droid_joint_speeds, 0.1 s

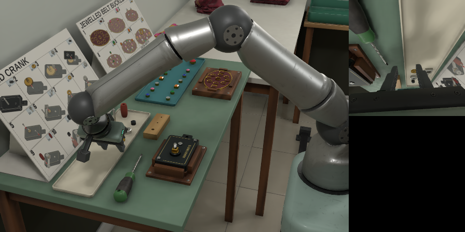R joints -21 44 5 80 -36 74 -54, 604 130 59, 3 -55 -84, 100 7 -1, 38. Torso joints 464. Camera 129 976 729, 28 -81 -52, -95 -32 -1

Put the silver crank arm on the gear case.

[0.81, 0.03, 0.31, -0.16, 0.60, -0.46, -0.75, 0.68, 0.000]
